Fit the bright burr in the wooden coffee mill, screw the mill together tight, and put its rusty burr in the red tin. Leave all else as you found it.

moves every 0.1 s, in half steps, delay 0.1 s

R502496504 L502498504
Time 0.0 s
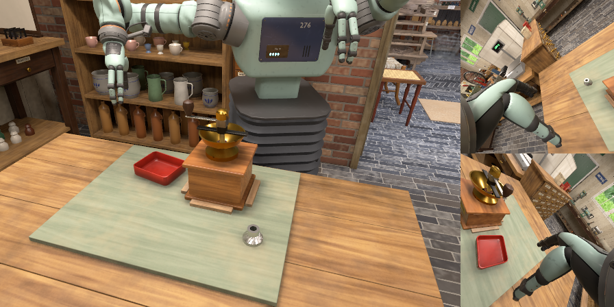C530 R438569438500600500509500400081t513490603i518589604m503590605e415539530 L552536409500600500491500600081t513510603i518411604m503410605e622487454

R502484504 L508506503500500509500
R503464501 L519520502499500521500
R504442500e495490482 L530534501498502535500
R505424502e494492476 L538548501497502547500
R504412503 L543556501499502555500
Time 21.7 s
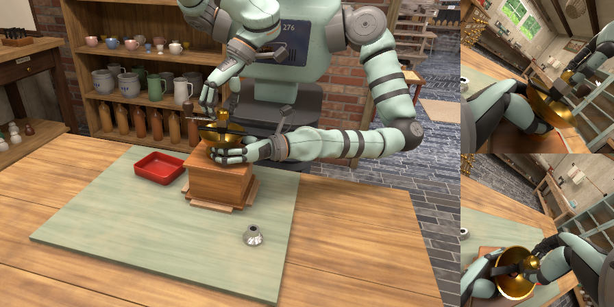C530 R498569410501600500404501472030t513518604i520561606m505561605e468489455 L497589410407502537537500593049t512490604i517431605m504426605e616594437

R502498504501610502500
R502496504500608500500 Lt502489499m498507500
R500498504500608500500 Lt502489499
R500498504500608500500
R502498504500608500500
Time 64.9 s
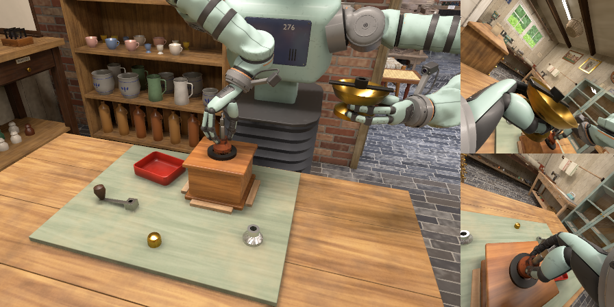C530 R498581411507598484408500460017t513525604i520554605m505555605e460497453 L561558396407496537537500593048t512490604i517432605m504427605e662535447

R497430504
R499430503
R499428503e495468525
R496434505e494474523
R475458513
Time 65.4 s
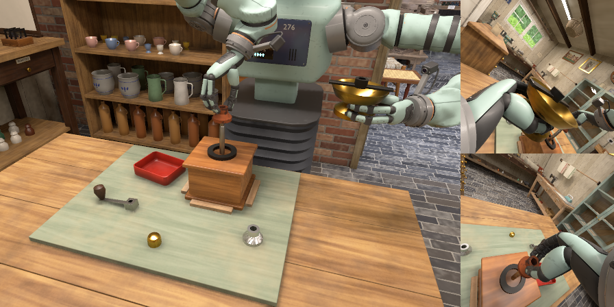C530 R498563411507598484408500460017t513525604i520554605m506555605e458487460 L561558396407496537537500593048t512490604i517432605m504427605e662535447

R455486521
R438526529
R429556532
R427568533
R427570533
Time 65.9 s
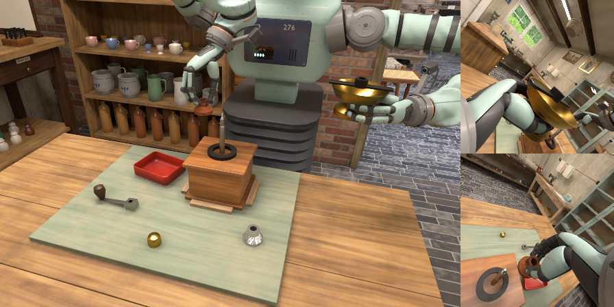C530 R484568417507598484408500460017t513525604i520554605m506555605e444491466 L561558396407496537537500593048t512490604i517432605m504427605e662535447

R428570535
R428568535
R431564533
R437556530
R449544524
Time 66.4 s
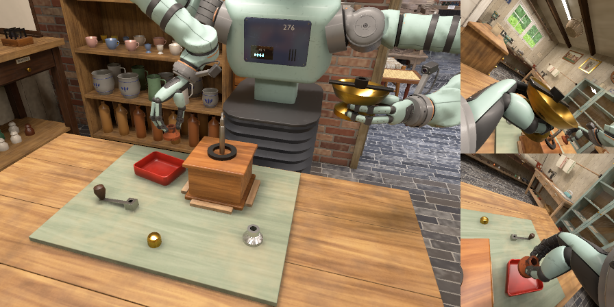C530 R466586424507598484408500460017t513525604i520554605m506555605e432499470 L561558396407496537537500593048t512490604i517432605m504427605e662535447

R464532518
R481514512
R496502505
hold
hold
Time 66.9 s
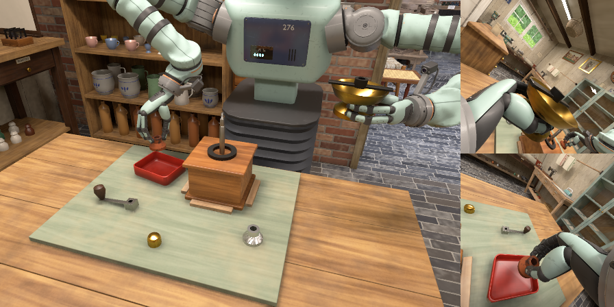C530 R458594428507598484408500460017t513525604i520554605m506555605e427504473 L561558396407496537537500593048t512490604i517432605m504427605e662535447

R500514500
R500534500
R500548500
R500554500500502500500
R501546502
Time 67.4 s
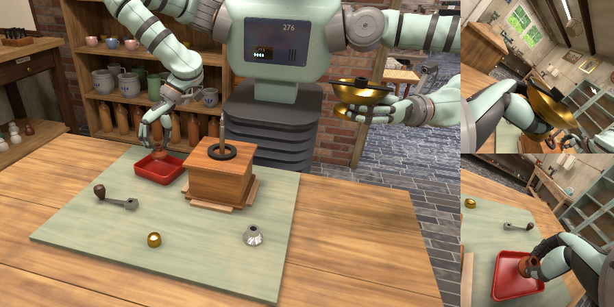C530 R458603427507599484408500461017t513525604i520554605m506555605e429511467 L561558396407496537537500593048t512490604i517432605m504427605e662535447

R500534504
R500524504
R499518503
R499510503 Lt503478496m497511498
hold
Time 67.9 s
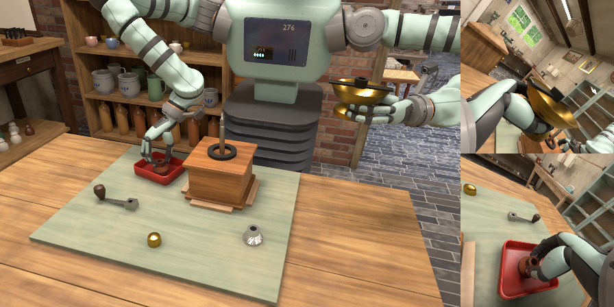C530 R458612427507599484408500461017t513525604i520554605m506555605e430517464 L561558396407496537537500593048t512490604i517432605m504427605e662535447

hold
R499498503500496500500t500509498i499496499m500496499
Rt500503500i500499500m500498500
R499498503500496500500t500499500i500501500m500501500
R498492501t500499500i500501500m500501500
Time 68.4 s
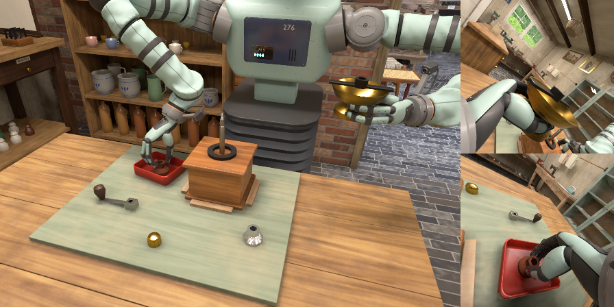C530 R459612427507599484409500459019t513524605i520555605m506555605e429517464 L561558396407496537537500593048t513490604i517432605m503427605e662535447

R498472501t500498500i500502500m500502500
R499446503t500498500i500502500m500503500
R500422504t500494500i500505500m500506500 Lt501479497
R501406502t500490500i500509500m500509500
R508396494i500508500
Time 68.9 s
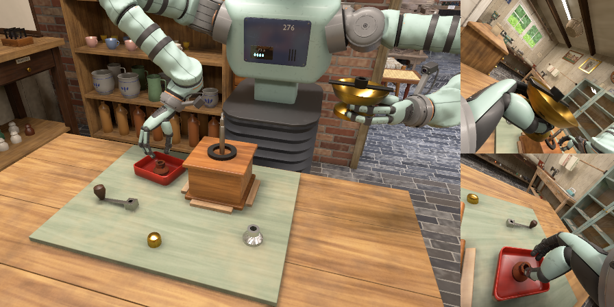C530 R459598427507599484409500458028t513519605i520559605m506560605e428505472 L561558396407496537537500593048t513490605i517432605m503427605e662535447

R520396481
R541416457504490503500m500502500
R562444432505480504500i500501500
R574470420505478506500
R578486415505480504500
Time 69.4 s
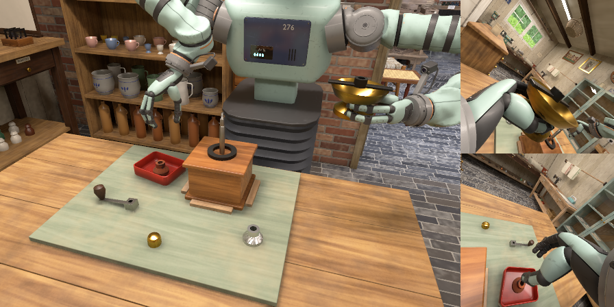C530 R469577415506599488413499450042t513512605i520566605m506566605e438495468 L561558396407496537537500593048t513490605i517432605m503427605e662535447

R580494414505478504500
R579496417505478504500
R577498418504478503500
R576500416504478503500 Lt500478496m498510499
R578502415504478503500
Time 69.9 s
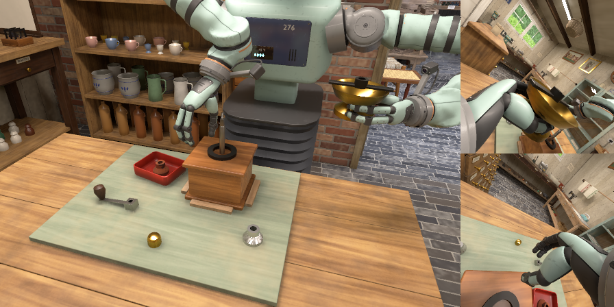C530 R491576392503600495425499434042t513512605i520566605m506567605e459500452 L561558396407496537537500593048t513490605i517432605m503427605e662535447

R576510416505478504500
R570532422505478504500
R562556432502480504500
R543578453499488503500
R524590472
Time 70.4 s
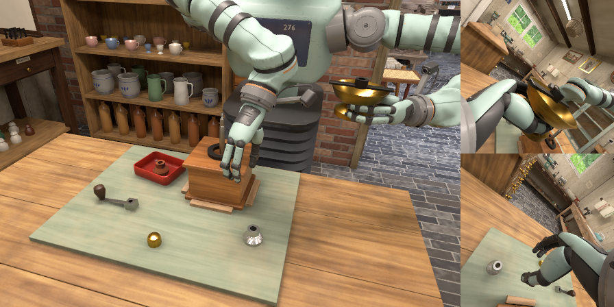C530 R511585371500600501439501421042t513512605i520566605m506567605e480517442 L562558396407496537537500593048t512489604i517432605m503426605e662535447

R510580488497498499500
R502560499
R497532504 Lt503479496
hold
hold
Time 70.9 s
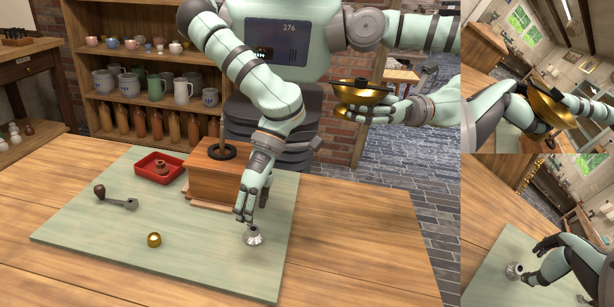C530 R514601368500600500440500420042t513512605i520566605m506567605e484527440 L561558396407496537537500593048t512489604i517432605m503426605e662535447

hold
hold
hold
R495496503
hold
hold
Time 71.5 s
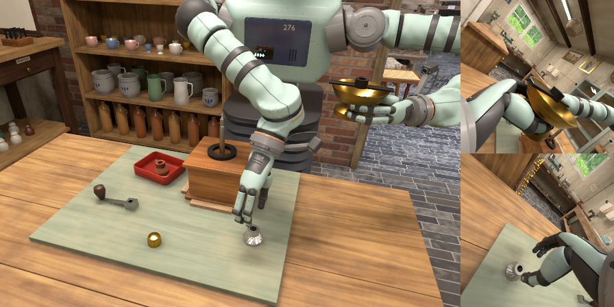C530 R513601368500600500440500420042t513512605i520566605m506567605e483527440 L561558396407496537537500593048t513489604i517432605m503426605e662535447

hold
R498512505t500501500i500499500m500499500
R499526507
R501532506
R500534504
R500532504
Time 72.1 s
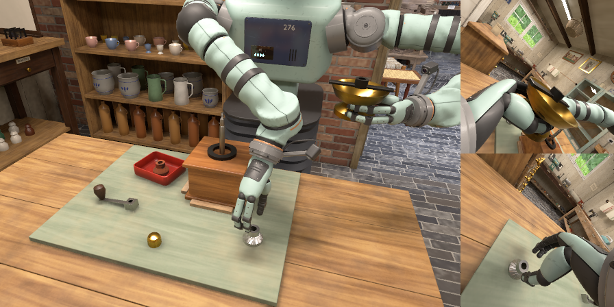C530 R513608368500600500440500420040t513513605i520566605m506566605e484532440 L561558396407496537537500593048t513489604i517432605m503426605e662535447

R500526504
R500514504
hold
hold
hold
